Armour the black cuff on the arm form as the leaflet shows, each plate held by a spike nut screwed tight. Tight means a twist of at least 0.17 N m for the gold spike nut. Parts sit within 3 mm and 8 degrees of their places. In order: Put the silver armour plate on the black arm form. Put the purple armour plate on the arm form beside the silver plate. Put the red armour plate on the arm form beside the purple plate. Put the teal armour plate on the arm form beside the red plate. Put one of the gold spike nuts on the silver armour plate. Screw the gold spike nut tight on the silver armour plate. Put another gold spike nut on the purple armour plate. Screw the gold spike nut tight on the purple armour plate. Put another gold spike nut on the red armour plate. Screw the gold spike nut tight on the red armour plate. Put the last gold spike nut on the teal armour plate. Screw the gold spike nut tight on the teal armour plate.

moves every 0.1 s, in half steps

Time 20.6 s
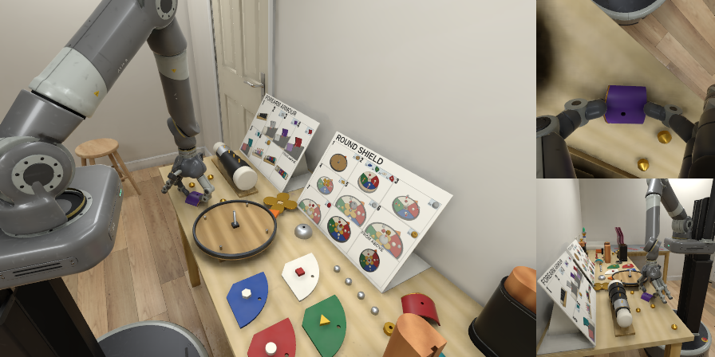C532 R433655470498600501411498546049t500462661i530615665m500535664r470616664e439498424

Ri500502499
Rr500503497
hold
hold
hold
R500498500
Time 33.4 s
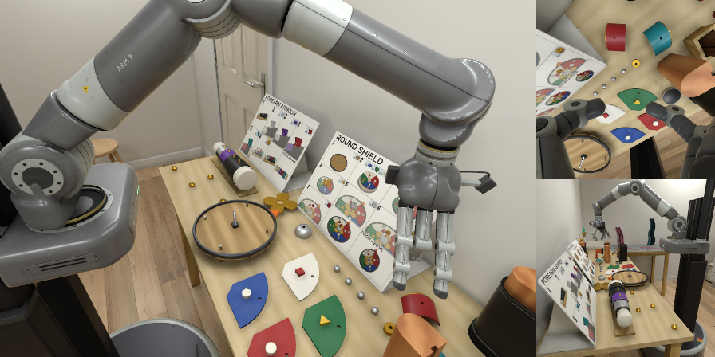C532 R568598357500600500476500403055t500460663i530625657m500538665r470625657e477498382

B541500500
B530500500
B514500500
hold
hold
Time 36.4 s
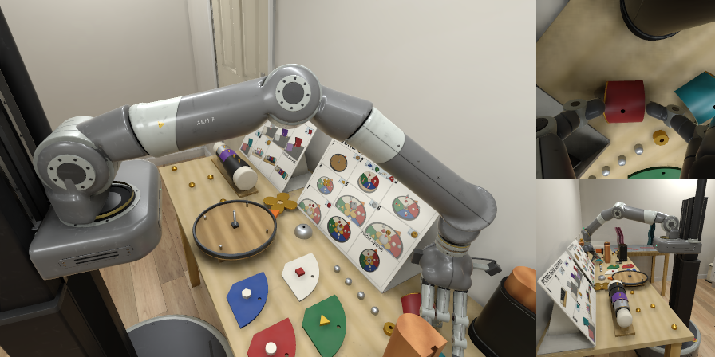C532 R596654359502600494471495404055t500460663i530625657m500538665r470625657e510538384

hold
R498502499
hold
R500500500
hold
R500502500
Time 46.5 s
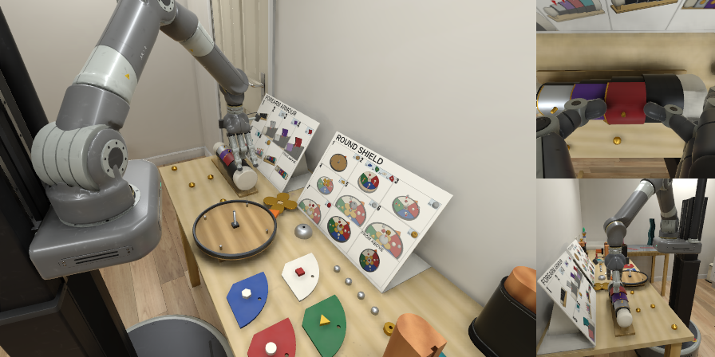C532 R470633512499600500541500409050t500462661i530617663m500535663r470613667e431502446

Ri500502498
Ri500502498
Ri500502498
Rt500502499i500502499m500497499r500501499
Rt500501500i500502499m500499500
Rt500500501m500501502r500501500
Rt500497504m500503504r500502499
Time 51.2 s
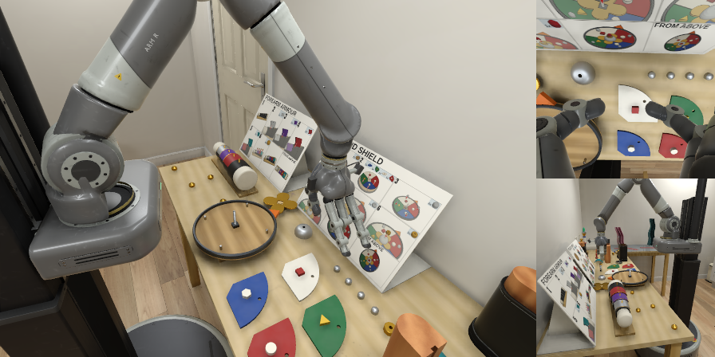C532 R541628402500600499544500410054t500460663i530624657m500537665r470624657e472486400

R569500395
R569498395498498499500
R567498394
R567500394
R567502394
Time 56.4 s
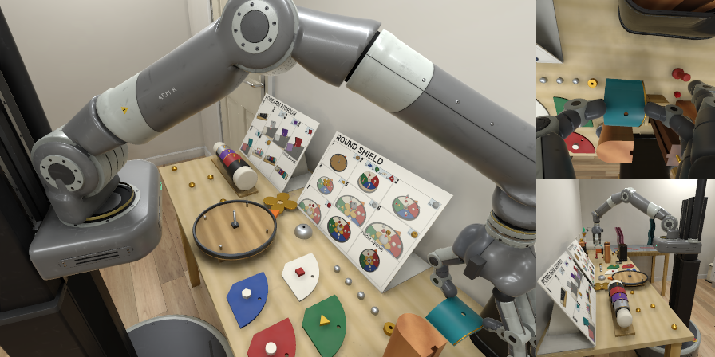C532 R587611331504600499547497412050t500462661i530595676m500535663r470596676e498507363

R453412571501464503500
R438440588501452503500
R429472600499446502500
R426494605499444502500
R426510607500444504500
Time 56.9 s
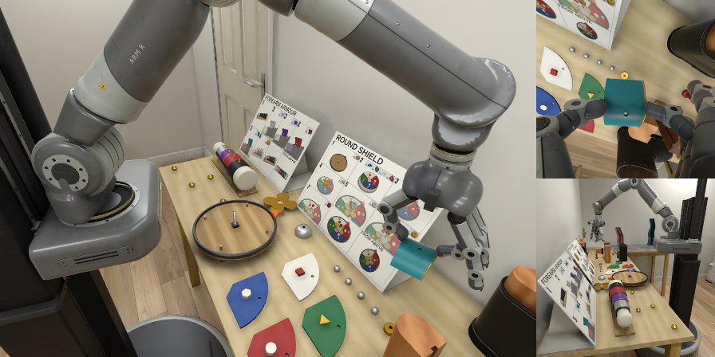C532 R573597352504600500577497436050t500462661i530595676m500535663r470595676e480486372

R425518604500444504500
R426520605499444502500
R426520605500444500500
R426520605501444503500
R427520603501444503500
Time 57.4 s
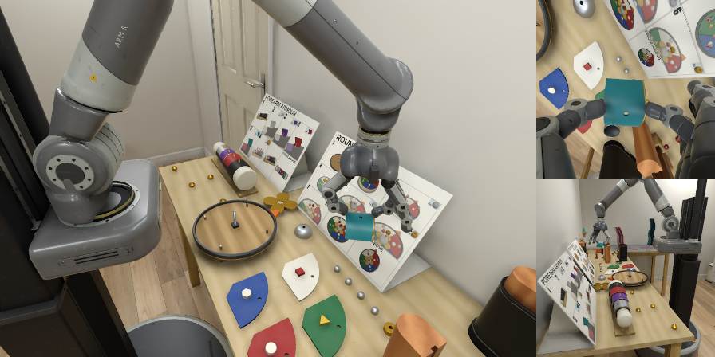C532 R550602384503600502600497492050t500462661i530595676m500535663r470595676e467477378

R427520603501444503500
R425518604499444502500
R427518603500444500500
R427520603502444501500
R427520603501446503500
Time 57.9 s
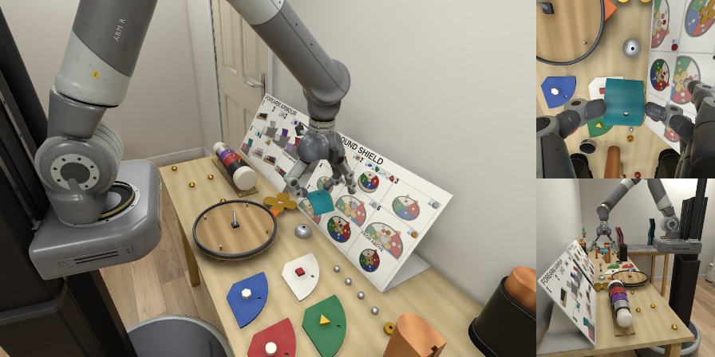C532 R529608413501600502589498545050t500462661i530595676m500535663r470595676e459474384

R426518605500446500500
R426520605500444500500
R426518605502444501500
R427520603501444503500
R427520603500444500500
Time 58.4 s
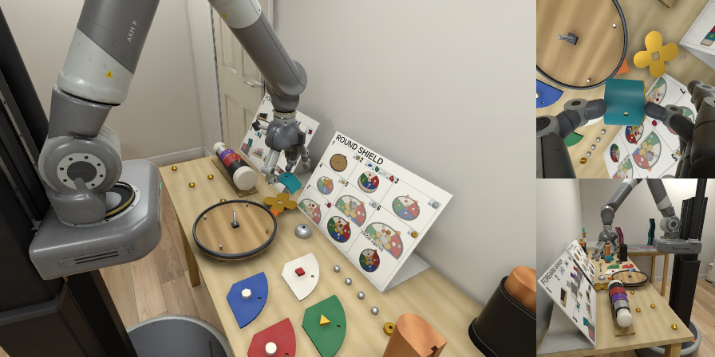C532 R509613442499600502553499585050t500462661i530595676m500535663r470595676e458475393

R427520603500446500500
R426518605502444501500
R427518603502444501500
R427520603502444501500
R427520603502444501500
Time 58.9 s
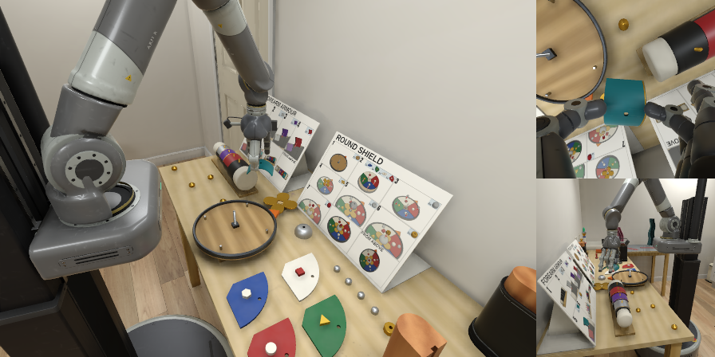C532 R489619472498600501501499600050t500462661i530595676m500535663r470595676e459481406

R429518600502448501500
R436516589503454499500
R446514577503460499500
R458510560502468501500e507528534
R470508543500476500500e506522525
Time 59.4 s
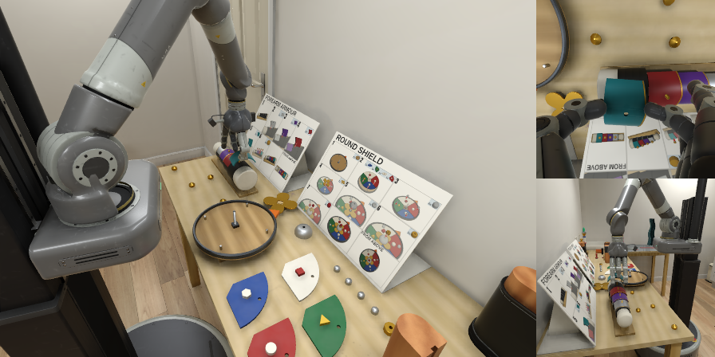C532 R473623493498600501462498592050t500462661i530595676m500535663r470595676e461490420

R486504522501486498500
R495500506502496501500
hold
hold
hold
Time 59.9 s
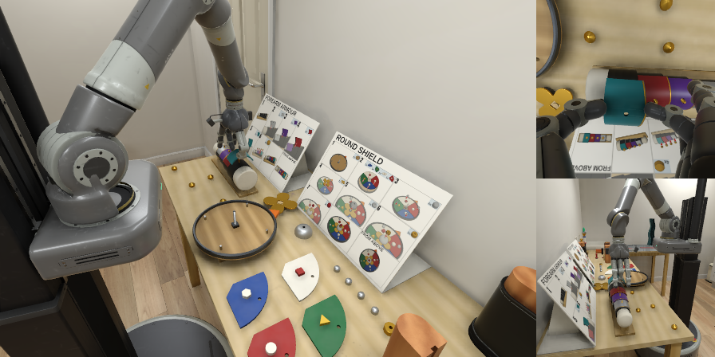C532 R470624498497600501454498589050t500462661i530595676m500535663r470595676e461491422

hold
R497512497503498497500
R495526496504496495500
R495524498504496495500
R498516499
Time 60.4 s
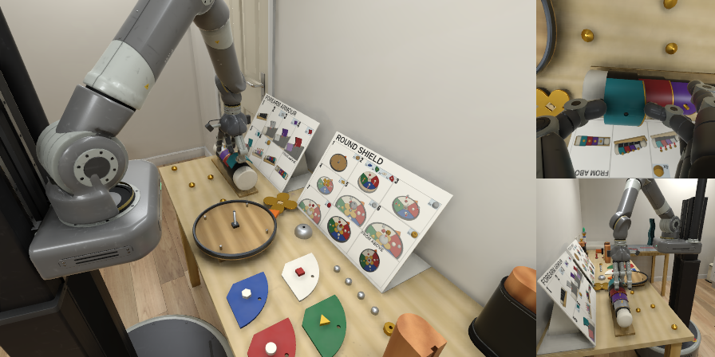C532 R470627497499600503452497588050t500462661i530595676m500535663r470595676e461492423

R501508498
hold
hold
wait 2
R502500501
R502504501
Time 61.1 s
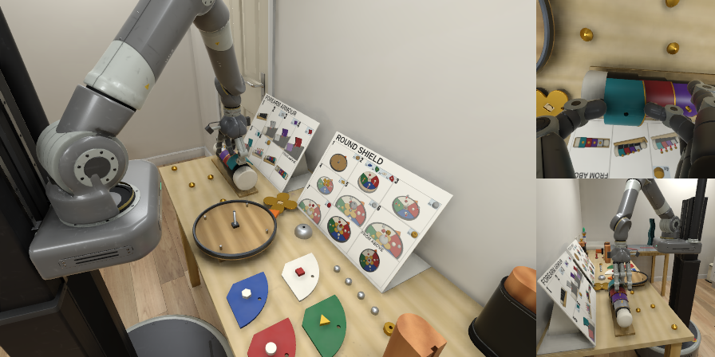C532 R470629497500600504452497588050t500462661i530595676m500535663r470595676e461492423

R500506500
R500508500
R500508500
R500508500
R501508498
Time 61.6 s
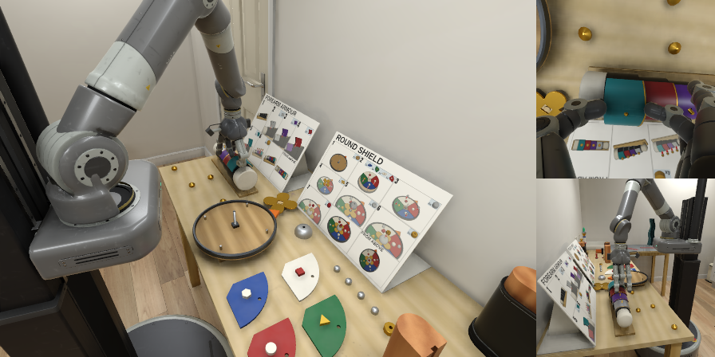C532 R470631497500600503452497588050t500462661i530595676m500535663r470595676e461493424

hold
hold
hold
Rt500502500m500496499
R500500500t500501500m500499500
Rt500498503m500502503
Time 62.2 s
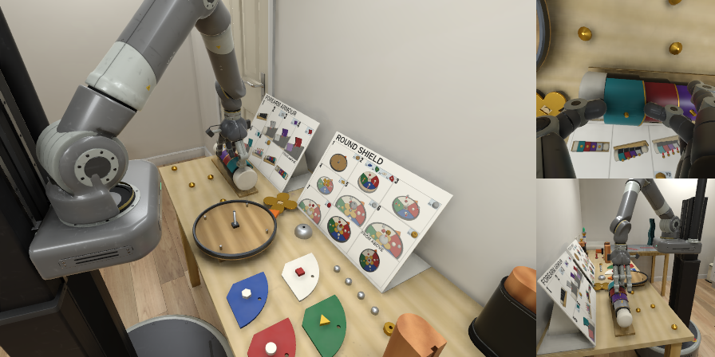C532 R470632497500600504452497588050t500462661i530595676m500535663r470595676e461494425

Rt500497504m500503505
Rt500495507i500504498m500505507r500504498
Rt500497505i500516491r500516491
Ri500522487r500517490
Rt500497502i500516490r500516490
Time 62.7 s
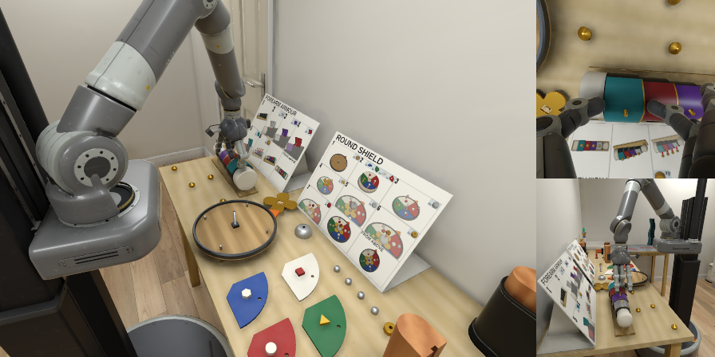C532 R470632497500600504452497587058t500460668i530612667m500541671r470609668e461494425

Rt500497500i500510492r500512492
Rt500497499i500505496
R501502498
R501498498t500496500
R501492498
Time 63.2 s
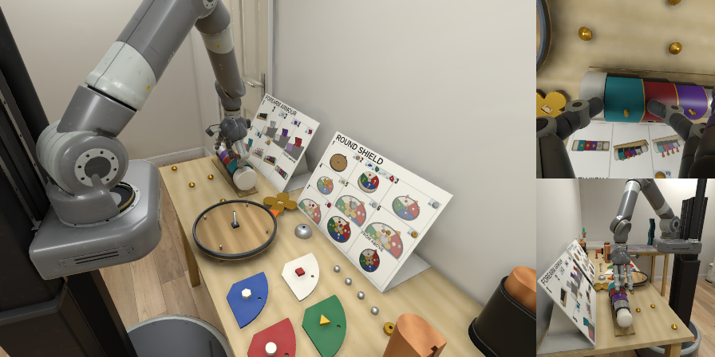C532 R470631497500600503452497588061t500457667i530619661m500541671r470619662e461493424

R500486500t500498501i500501499m500501500r500501499
R500482500t500500502i500503497r500503497
R500478500i500504497r500504496
R500482500t500501501i500504497r500504496
R500490500
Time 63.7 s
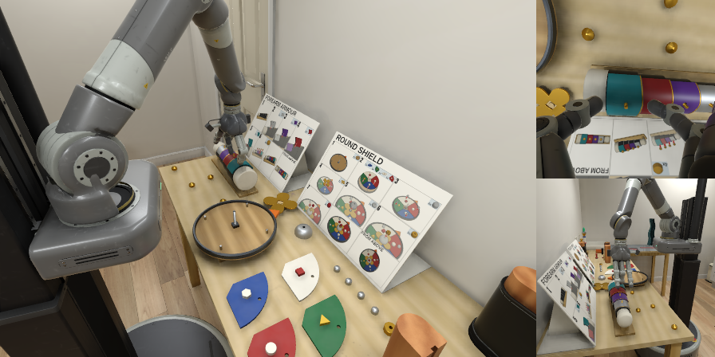C532 R470627497500600504452497587062t500456669i530624658m500541671r470623658e460491422

Ri500501499
Rr500501499
hold
R481504507500492500500t500505494m500492489
R451514522500476500500t500512489m500488489
R423522535500462500500t500511490m500489492
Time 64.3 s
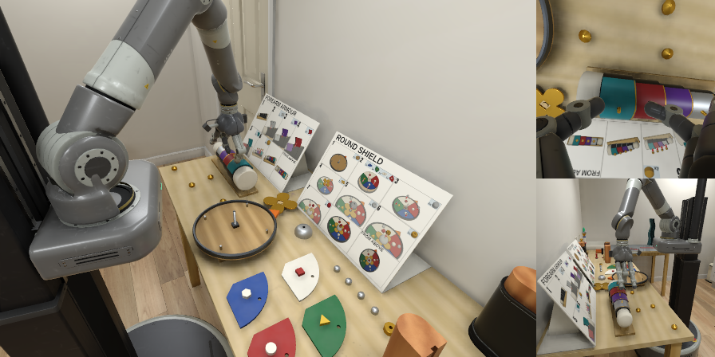C532 R465628499499600504444497583049t500461664i530623659m500534663r470624657e459492424

R402528543500454500500m500498498
R391530547500448500500t500503497m500498499
R387530550500446500500t500495506i500501499m500496498r500499501
R387530550499448502500t500491507i500502498m500498500r500501500
R388530548499448502500t500497500
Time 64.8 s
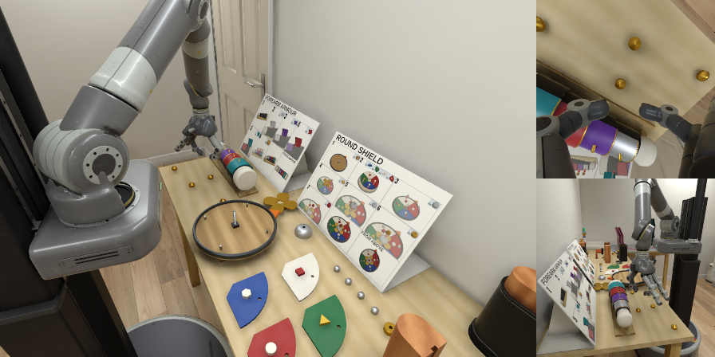C532 R435636513498600501412497547040t500464661i530622659m500528659r470624657e453502439

R387530550502446501500t500502497
R387530550502446501500t500505496
R396528545502452501500
R409524540502458501500t500504499
R429518532502466501500i500503497
